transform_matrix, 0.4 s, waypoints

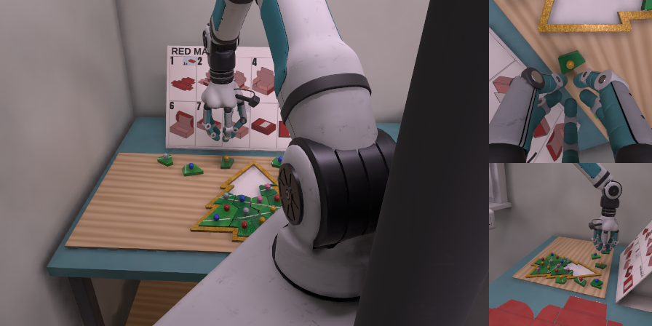R 549 -372 885, 0 0 -100, 79 61 0, 25, tips 0 -20 147, 19 -6 147, 12 17 147, -12 17 147, -19 -6 147. Base. Camera -73 354 1412, 51 -67 -55, -80 -60 0
matrix: -0.613 0.790 0.003 0.549 0.790 0.613 0.003 -0.372 0.001 0.004 -1.000 0.885; gripper: 0.025; thumb: 0.000 -0.020 0.147; index: 0.019 -0.006 0.147; middle: 0.012 0.017 0.147; ring: -0.012 0.017 0.147; little: -0.019 -0.006 0.147
base: 0.000 0.000 0.000

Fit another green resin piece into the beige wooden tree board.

matrix: -0.613 0.790 0.002 0.542 0.790 0.613 0.003 -0.373 0.001 0.004 -1.000 0.839; thumb: 0.000 -0.021 0.147; ring: -0.013 0.016 0.147; little: -0.020 -0.006 0.147
